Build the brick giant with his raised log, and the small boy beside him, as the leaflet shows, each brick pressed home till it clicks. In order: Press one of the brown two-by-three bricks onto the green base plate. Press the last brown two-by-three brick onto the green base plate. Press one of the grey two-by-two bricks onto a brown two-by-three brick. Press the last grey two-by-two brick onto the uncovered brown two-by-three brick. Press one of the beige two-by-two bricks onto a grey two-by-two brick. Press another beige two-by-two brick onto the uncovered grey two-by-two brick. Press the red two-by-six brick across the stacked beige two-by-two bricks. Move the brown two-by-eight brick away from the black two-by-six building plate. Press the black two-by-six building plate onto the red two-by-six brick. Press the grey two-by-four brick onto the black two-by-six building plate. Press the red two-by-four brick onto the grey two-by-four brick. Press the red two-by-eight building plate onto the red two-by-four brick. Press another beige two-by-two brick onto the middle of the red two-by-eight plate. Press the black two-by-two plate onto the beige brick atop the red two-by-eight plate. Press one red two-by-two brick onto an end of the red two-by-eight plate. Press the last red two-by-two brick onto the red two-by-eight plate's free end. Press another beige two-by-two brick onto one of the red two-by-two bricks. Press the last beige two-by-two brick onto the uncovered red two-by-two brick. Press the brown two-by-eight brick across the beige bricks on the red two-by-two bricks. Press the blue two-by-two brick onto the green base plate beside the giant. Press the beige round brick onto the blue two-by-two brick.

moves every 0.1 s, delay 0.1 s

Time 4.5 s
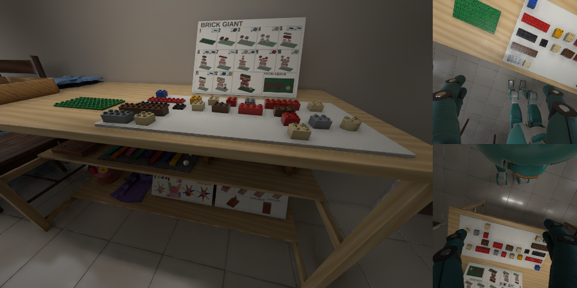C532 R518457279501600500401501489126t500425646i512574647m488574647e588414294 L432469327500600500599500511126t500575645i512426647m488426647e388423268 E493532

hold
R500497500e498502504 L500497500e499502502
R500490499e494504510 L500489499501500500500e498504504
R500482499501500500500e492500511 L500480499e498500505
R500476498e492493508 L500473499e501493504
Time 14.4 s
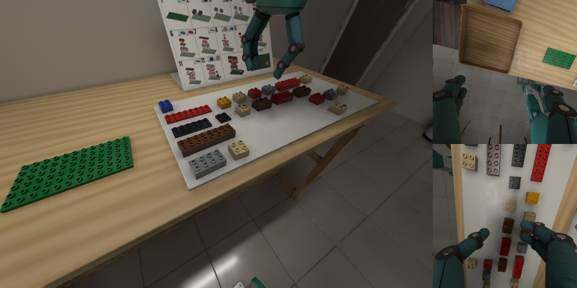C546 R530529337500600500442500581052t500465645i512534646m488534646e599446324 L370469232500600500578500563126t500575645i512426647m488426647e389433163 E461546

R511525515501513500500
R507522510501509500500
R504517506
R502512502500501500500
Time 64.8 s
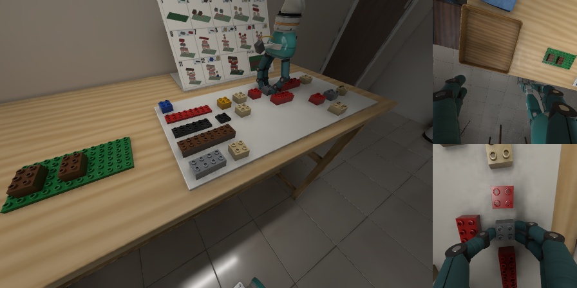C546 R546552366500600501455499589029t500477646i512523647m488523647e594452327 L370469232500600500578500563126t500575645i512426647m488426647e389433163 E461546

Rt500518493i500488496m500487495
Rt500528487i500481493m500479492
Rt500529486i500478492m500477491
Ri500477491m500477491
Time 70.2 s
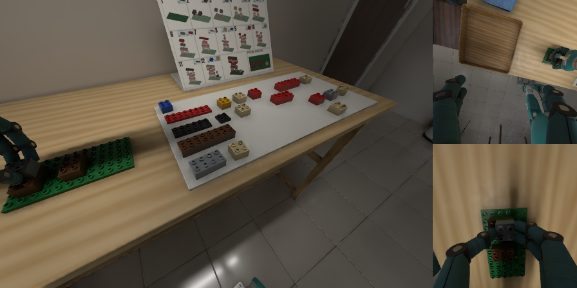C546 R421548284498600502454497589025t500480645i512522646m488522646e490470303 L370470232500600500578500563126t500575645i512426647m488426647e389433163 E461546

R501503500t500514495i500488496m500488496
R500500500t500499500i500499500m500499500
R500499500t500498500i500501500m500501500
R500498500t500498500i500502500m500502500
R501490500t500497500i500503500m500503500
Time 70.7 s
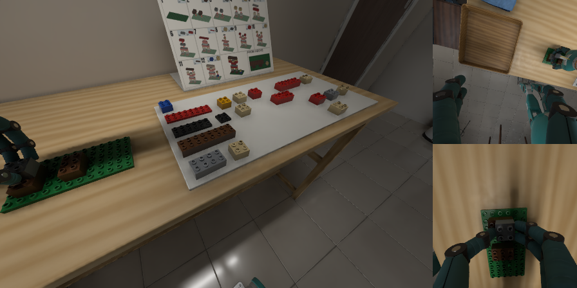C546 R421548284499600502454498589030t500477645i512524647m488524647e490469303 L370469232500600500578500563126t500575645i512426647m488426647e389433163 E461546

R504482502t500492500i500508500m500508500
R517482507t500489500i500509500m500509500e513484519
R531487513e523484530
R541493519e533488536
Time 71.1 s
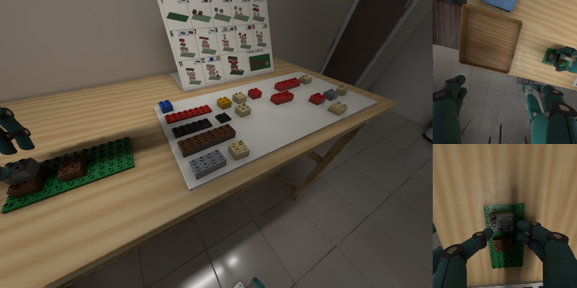C546 R426541286499600502454497589047t500468645i512532647m488532647e496463311 L370469232500600500578500563126t500575645i512426647m488426647e389433163 E461546

R548498521t500498500e539493536
R550500522499499499500e542493533
R551501522
R551501522
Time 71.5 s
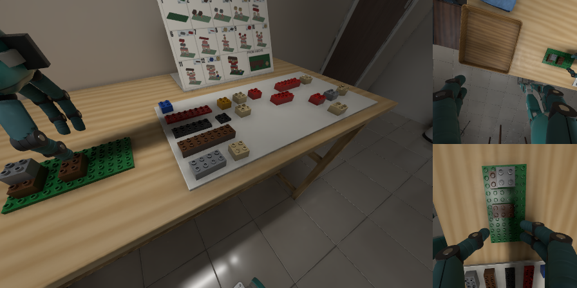C546 R447540295498600502453497588051t500465645i512534647m488534647e514460326 L370469232500600500578500563126t500575645i512426647m488426647e389433163 E461546

R550500522
R550499523
R551499522500499499500e548490516
R550499522e549489512
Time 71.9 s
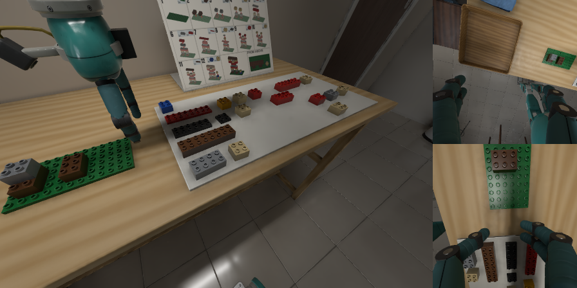C546 R467540303499600502453498588052t500465645i512534647m488534647e531459333 L370470232500600500578500563126t500575645i512426647m488426647e389433163 E461546

R550500522e551491508
R550499522499500499500e553490504
R551500522e554491500
R551500523e554490495
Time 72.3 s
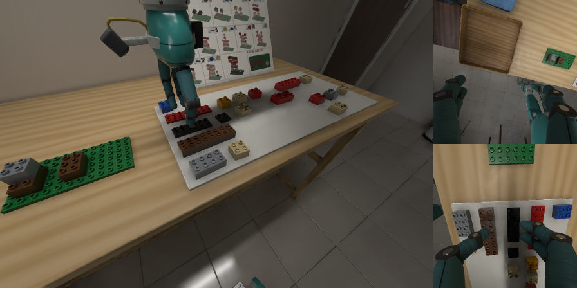C546 R489539313499600502452498588052t500465645i512534647m488534647e553453337 L370469232500600500578500563126t500575645i512426647m488426647e389433163 E461546

R551500522500499499500
R551499522
R551500522
R551499522
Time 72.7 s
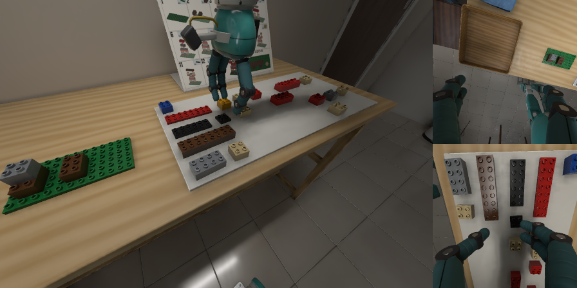C546 R511539322500600501451499587052t500465645i512534647m488534647e578449334 L370470232500600500578500563126t500575645i512426647m488426647e389433163 E461546

R551499522
R551499522500499500500
R551500522
R550500522
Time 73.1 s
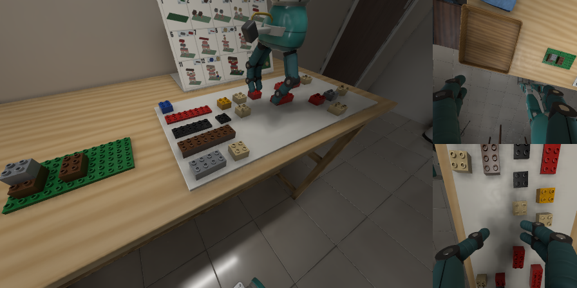C546 R534539332499600501451499587052t500465645i512534647m488534647e598444323 L370470232500600500578500563126t500575645i512426647m488426647e389433163 E461546

R550499523500500499500
R551499522500499499500
R552499522
R551499522
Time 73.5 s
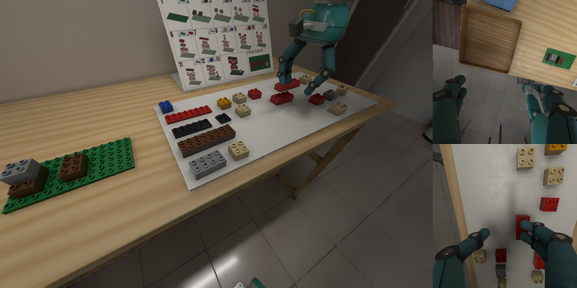C546 R559538342500600501450499586052t500465645i512534647m488534647e612437310 L370470232500600500578500563126t500575645i512426647m488426647e389433163 E461546

R551499522
R551499522e510497486
R549500521500499499500e508500489
R542502518
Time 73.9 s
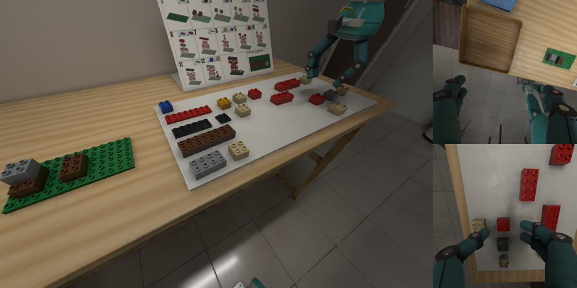C546 R579538351500600501450499587052t500465645i512534647m488534647e616435304 L370470232500600500578500563126t500575645i512426647m488426647e389433163 E461546

R534506514
R520510509
R508513504
R502509501
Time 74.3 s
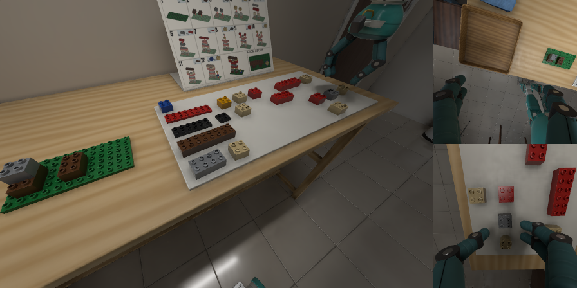C546 R593540357500600500449500586052t500465645i512534647m488534647e617436304 L370469232500600500578500563126t500575645i512426647m488426647e389433163 E461546

hold
hold
hold
R499510500t500505500i500495500m500495500
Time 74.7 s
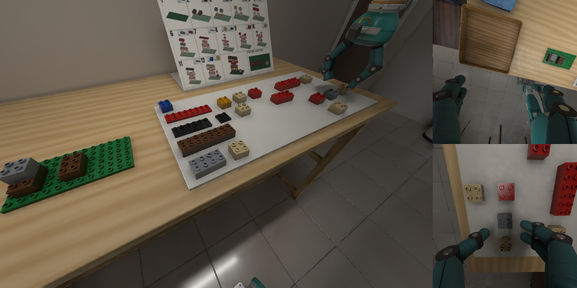C546 R594542357501600500449500586052t500465645i512534647m488534647e616436305 L370469232500600500578500563126t500575645i512426647m488426647e389433163 E461546

R498520500
R498521500t500505500i500495500m500495500
R499516500t500505500i500495500m500495500
R500509500t500505500i500495500m500495500
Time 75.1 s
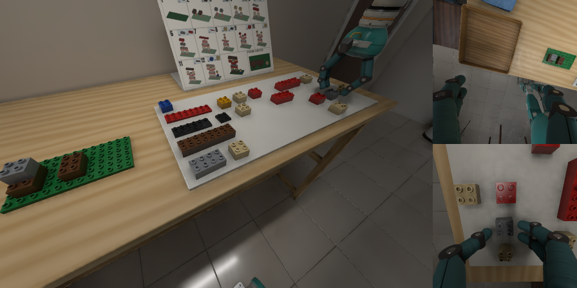C546 R593549357501600500449500586042t500470645i512529647m488529647e614438308 L370469232500600500578500563126t500575645i512426647m488426647e389433163 E461546

R501505499t500505500i500495500m500495500
Rt500505500i500495500m500495500
Rt500505500i500495500m500495500
Rt500505500i500495500m500495500
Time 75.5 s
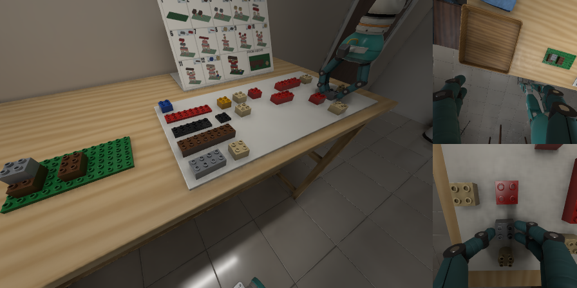C546 R593551357501600500449500586029t500477646i512523647m488523647e613439310 L370469232500600500578500563126t500575645i512426647m488426647e389433163 E461546

Rt500505499i500496499m500496499
Rt500515494i500488496m500488496
Rt500525488i500480492m500480492
Rt500528486i500479491m500478491
Ri500477491m500477491
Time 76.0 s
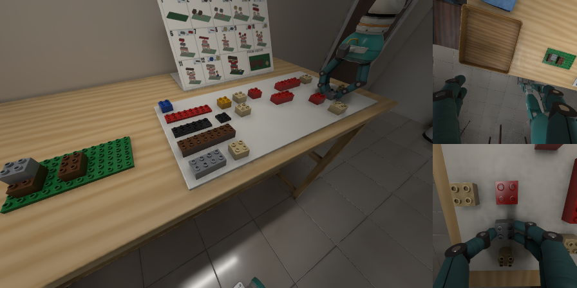C546 R593551357500600500449500586026t500479645i512521646m488521647e613439310 L370469232500600500578500563126t500575645i512426647m488426647e389433163 E461546

R500498500
R500490500t500527488
R498481500
R492474496
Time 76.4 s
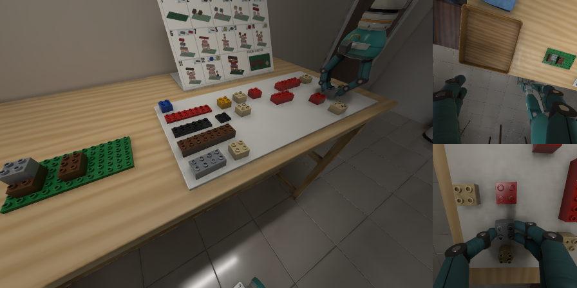C546 R593548357501600501449500586025t500479645i512521646m488521647e614439309 L370469232500600500578500563126t500575645i512426647m488426647e389433163 E461546

R481471492
R466480486
R454493481499501501500
R449500479
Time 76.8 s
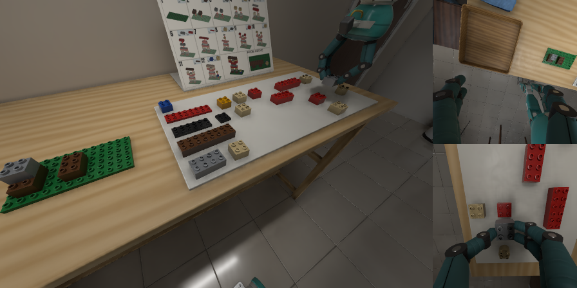C546 R582539353501600501449500586025t500479645i512521646m488521647e616435304 L370469232500600500578500563126t500575645i512426647m488426647e389433163 E461546

R448500479
R449500479500501500500
R448500478
R448500478
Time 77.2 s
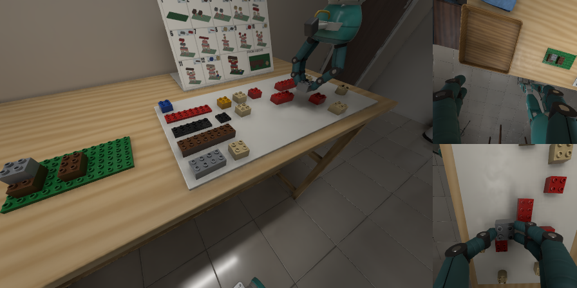C546 R560539343501600501450500587025t500479645i512521646m488521647e612437310 L370469232500600500578500563126t500575645i512426647m488426647e389433163 E461546

R449500478e476509524
R449500478e470509526
R448499479499501501500
R449500478
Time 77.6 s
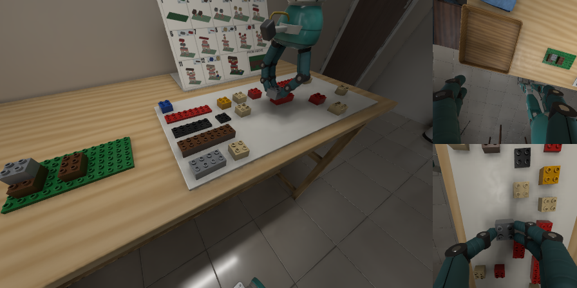C546 R537539334500600500451500587025t500479645i512521646m488521647e601442321 L370469232500600500578500563126t500575645i512426647m488426647e389433163 E461546

R448499479
R448500478
R449500478500501500500
R449499478e446509515
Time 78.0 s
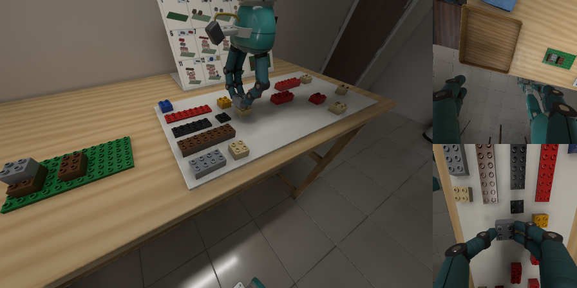C546 R511539323500600500452500588025t500479645i512521646m488521647e578449334 L370469232500600500578500563126t500575645i512426647m488426647e389433163 E461546

R449500478e444507511
R449500478
R450501478
R449499479500501500500
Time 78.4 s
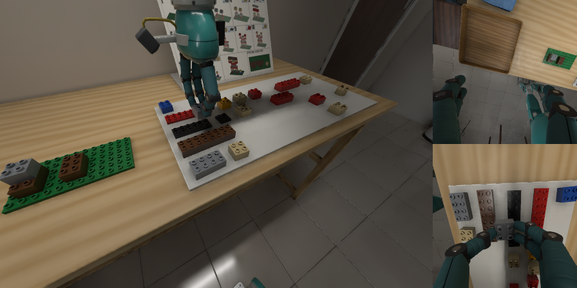C546 R492539315500600500452500588025t500479645i512521646m488521647e560452337 L370470232500600500578500563126t500575645i512426647m488426647e389433163 E461546

R449499478
R449499478e447506491
R449499478e448505487
R449500478500501501500e450506484
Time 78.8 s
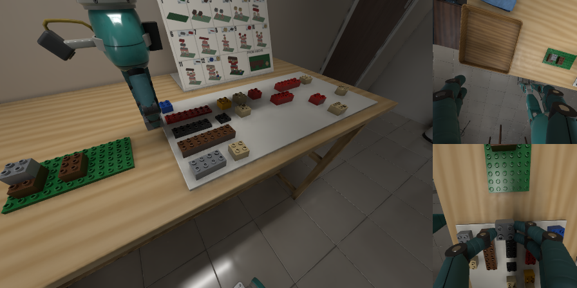C546 R469539306501600500453501588025t500479645i512521646m488521647e536456335 L370470232500600500578500563126t500575645i512426647m488426647e389433163 E461546

R449500478
R450500478
R451499479
R458504482
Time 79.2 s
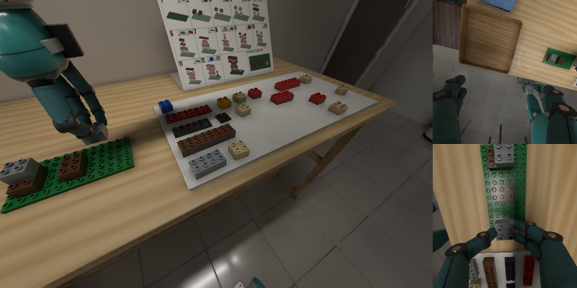C546 R447539296501600500454501589025t500479645i512521646m488521647e514459326 L370469232500600500578500563126t500575645i512426647m488426647e389433163 E461546

R468509487
R482512493
R493513497
R499509500e498502497
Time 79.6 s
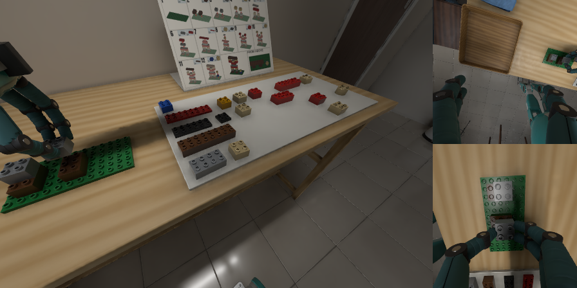C546 R435543291501600500454501589025t500479645i512521646m488521647e502464317 L370469232500600500578500563126t500575645i512426647m488426647e389433163 E461546

R500504500
hold
R501502500
hold
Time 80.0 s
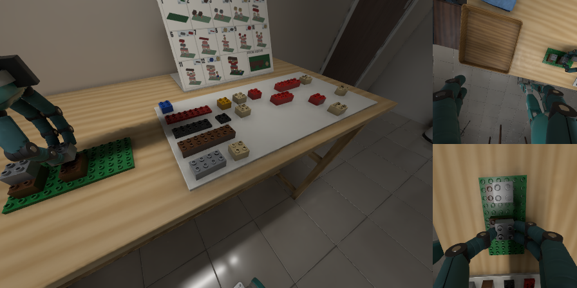C546 R435545291500600500454500589025t500479645i512521646m488521647e501465316 L370470232500600500578500563126t500575645i512426647m488426647e389433163 E461546

hold
R501502500502501500500
R502504500504501500500
R501505500503500500500
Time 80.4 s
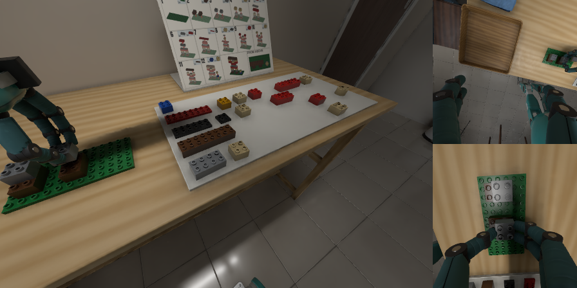C546 R435546291500600503454498589025t500479645i512521646m488521647e501465316 L370470232500600500578500563126t500575645i512426647m488426647e389433163 E461546

R500505500
R500504500
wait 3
R500500499
hold
R500500499
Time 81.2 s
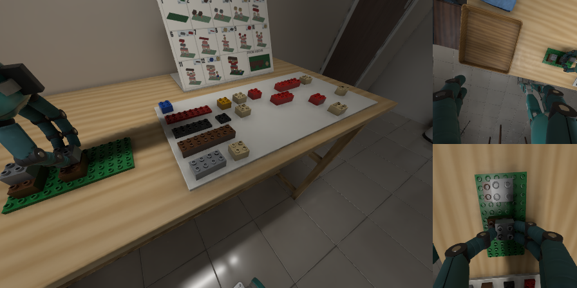C546 R435547291500600503454497589025t500479645i512521646m488521647e500466315 L370470232500600500578500563126t500575645i512426647m488426647e389433163 E461546

R500501500
R500504500
R501507500
R501508500
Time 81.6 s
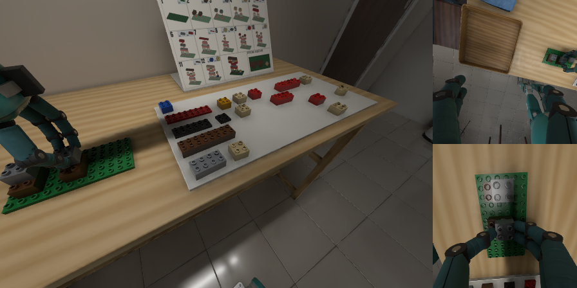C546 R435548291500600503454497589025t500479645i512521646m488521646e500466315 L370470232500600500578500563126t500575645i512426647m488426647e389433163 E461546

R502509500
hold
hold
R501503500t500514495i500488496m500488496
R500499500t500499500i500499500m500499500
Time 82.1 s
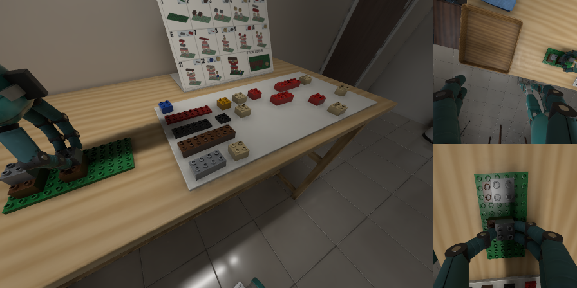C546 R435548291500600504454497589026t500479645i512522646m488522646e500466316 L370470232500600500578500563126t500575645i512426647m488426647e389433163 E461546

R500499500t500499500i500501500m500501500
R500497500t500498500i500502500m500502500
R501489500t500497500i500504500m500504500
R504482500t500492500i500508500m500508500
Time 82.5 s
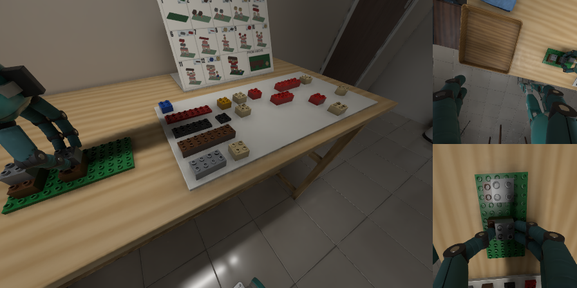C546 R435547291500600503454497589031t500476645i512524647m488524647e500466315 L370470232500600500578500563126t500575645i512426647m488426647e389433163 E461546

R517482502500501500500t500489500i500510500m500510500
R532487504499501500500t500492500i500507500e524486521
R544493505499501500500i500504500e532487525
R551498505e538491525
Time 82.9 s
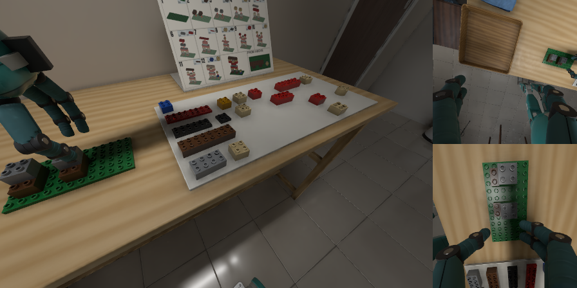C546 R445540292500600503455497589050t500466645i512533647m488533647e507460321 L370469232500600500578500563126t500575645i512426647m488426647e389433163 E461546

R554499506499502499500e541493523
R555499506e543493520
R555500505499501499500e544493517
R554499505499501499500
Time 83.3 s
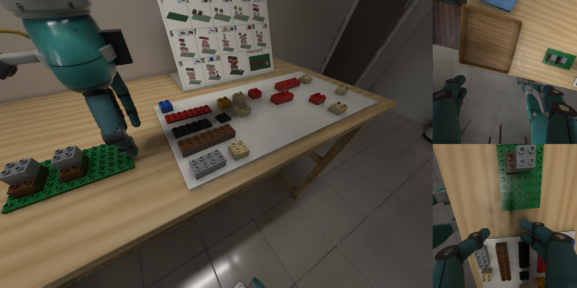C546 R472539294499600502457498590051t500466645i512534647m488534647e530456333 L370469232500600500578500563126t500575645i512426647m488426647e389433163 E461546

R554499506499502499500
R554499506
R555500506
R553500506499501499500
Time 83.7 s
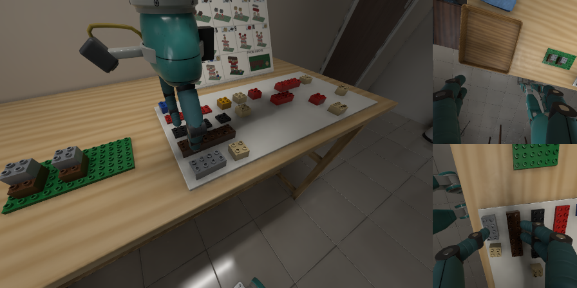C546 R496539297500600502459498591051t500466645i512534647m488534647e552453337 L370469232500600500578500563126t500575645i512426647m488426647e389433163 E461546

R546503505499502499500
R536506504e535496497
R521511502e518500498
R508513501
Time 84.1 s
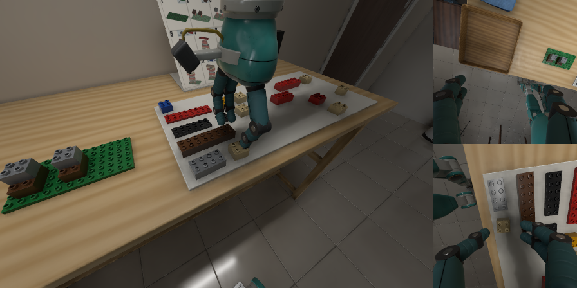C546 R512541298500600501460499592051t500466645i512534647m488534647e568452336 L370469232500600500578500563126t500575645i512426647m488426647e389433163 E461546

R502508501
R501503500
hold
hold
R502510501t500503501i500496500m500495500
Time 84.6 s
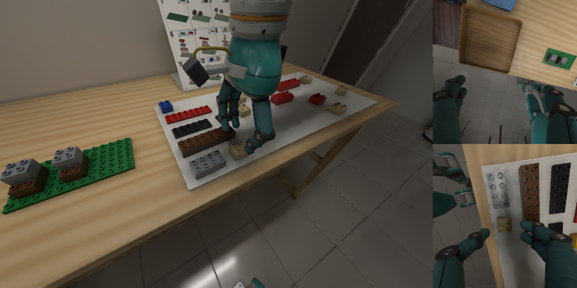C546 R513543298500600501460499592051t500466645i512534647m488534647e568454336 L370470232500600500578500563126t500575645i512426647m488426647e389433163 E461546

R503519501t500504501i500495500
R502519501t500505500i500495500m500495500
R501515501t500505500i500495500m500495500
R500510500t500506500i500495500m500494500
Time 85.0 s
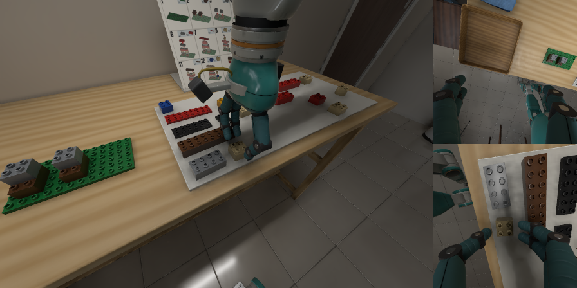C546 R514550299501600501460500592043t500470646i512529647m488529647e568459336 L370470232500600500578500563126t500575645i512426647m488426647e389433163 E461546

R500505499t500505500i500495500m500494500
R500502500t500505500i500495500m500494500
Rt500505500i500495500m500494500
Rt500505500i500495500m500494500
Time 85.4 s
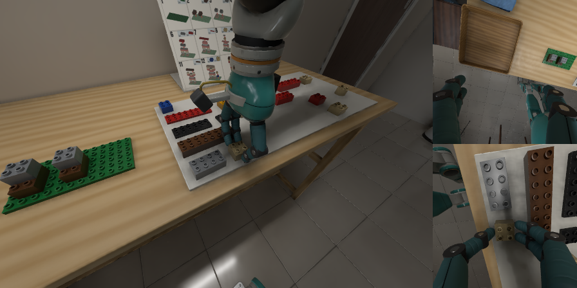C546 R514552299500600501460500592031t500476646i512524647m488523647e567460336 L370470232500600500578500563126t500575645i512426647m488426647e389433163 E461546

Rt500502499i500499499m500498499
Rt500512495i500492497m500491496
Rt500522490i500484494m500483493
Rt500529486i500478492m500477491
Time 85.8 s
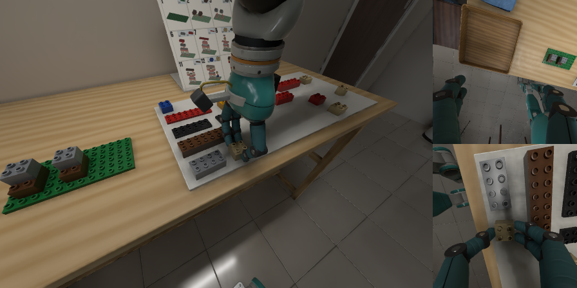C546 R514552299500600501460500592027t500478645i512522646m488521646e567460336 L370470232500600500578500563126t500575645i512426647m488426647e389433163 E461546

Rt500527487
R500498500
R500491500
R498482500t500526488
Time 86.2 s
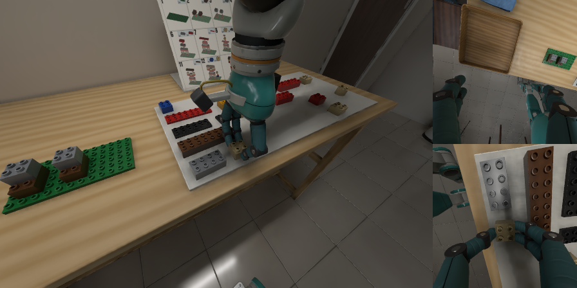C546 R514551299501600501460500592026t500479644i512522646m488521646e567459336 L370470232500600500578500563126t500575645i512426647m488426647e389433163 E461546

R492473499
R483470497499499500500e488481501
R468479494e469489503
R455490492500499500500e452500503
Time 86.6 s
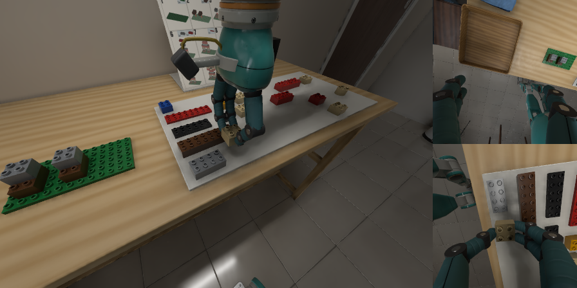C546 R508540298500600500460500591026t500479644i512522646m488521646e566453336 L370469232500600500578500563126t500575645i512426647m488426647e389433163 E461546

R448496492500499500500e447505500
R447497492500499500500e448505496
R448497491e451504493
R449498491500499500500e453505490
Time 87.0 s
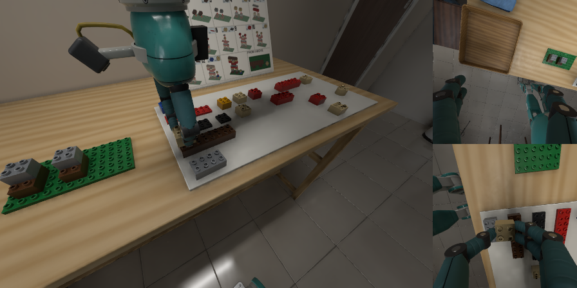C546 R483538294501600500458500591026t500479644i512522646m488521646e538454335 L370469232500600500578500563126t500575645i512426647m488426647e389433163 E461546

R448498491e455505488
R448498492500499501500e457504485
R449498492500499501500
R449497492500499501500
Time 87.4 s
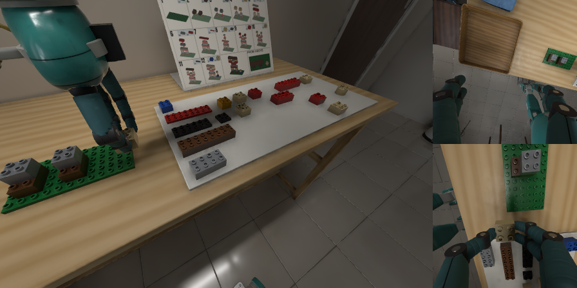C546 R463538291501600500457500590026t500479644i512522646m488521646e523456331 L370469232500600500578500563126t500575645i512426647m488426647e389433163 E461546

R449498491
R449499491500499501500
R449499492500498501500
R450500493
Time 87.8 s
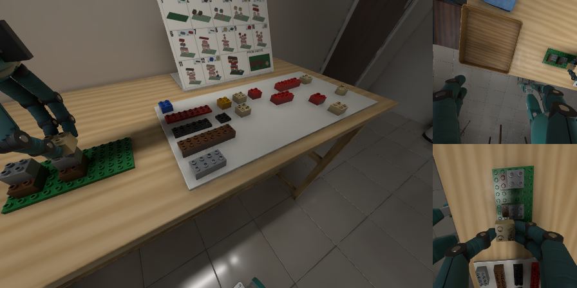C546 R440537287501600499456501590026t500479644i512522646m488521646e506459321 L370469232500600500578500563126t500575645i512426647m488426647e389433163 E461546

R456501493e468504468
R466503494501499500500
R477505497
R488508499
